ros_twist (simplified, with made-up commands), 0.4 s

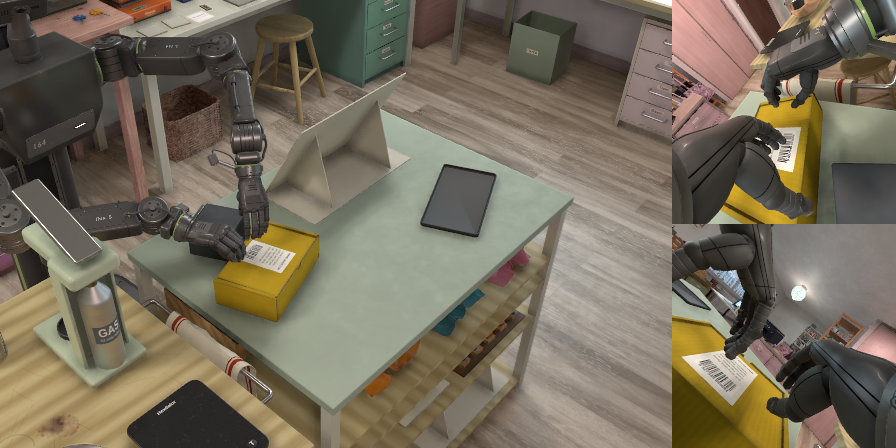R 688 41 918, 53 26 -81, 73 35 59, 20, tips 13 23 105, 18 55 105, 3 55 106, -10 56 102, -23 58 92. L 628 132 921, -14 -3 -99, -84 53 10, 70, tips 13 2 104, 18 -80 105, 4 -80 105, -10 -81 102, -23 -80 89. Base. Camera 1660 -806 2027, -49 61 -62, 77 64 1

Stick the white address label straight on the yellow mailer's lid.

right_twist: {linear: {x: -0.006, y: -0.006, z: 0.033}, angular: {x: 0.00, y: 0.00, z: 0.00}}
right_gripper: {position: 0.023}
right_thumb: {thumb_x: 0.000, thumb_y: -0.003, thumb_z: 0.001}
right_index: {index_x: 0.000, index_y: 0.007, index_z: 0.003}
right_middle: {middle_x: 0.002, middle_y: 0.007, middle_z: 0.000}
right_ring: {ring_x: 0.000, ring_y: 0.007, ring_z: 0.000}
right_little: {little_x: 0.000, little_y: 0.005, little_z: 0.000}
left_twist: {linear: {x: -0.007, y: 0.008, z: 0.033}, angular: {x: -0.04, y: -0.06, z: -0.04}}
left_gripper: {position: 0.070}
left_thumb: {thumb_x: 0.000, thumb_y: 0.000, thumb_z: 0.000}
left_index: {index_x: 0.000, index_y: 0.000, index_z: 0.000}
left_middle: {middle_x: 0.000, middle_y: 0.000, middle_z: 0.000}
left_ring: {ring_x: 0.000, ring_y: 0.000, ring_z: 0.000}
left_little: {little_x: 0.000, little_y: 0.000, little_z: 0.000}
cmd_vel: {linear: {x: 0.000, y: 0.000}, angular: {z: 0.000}}
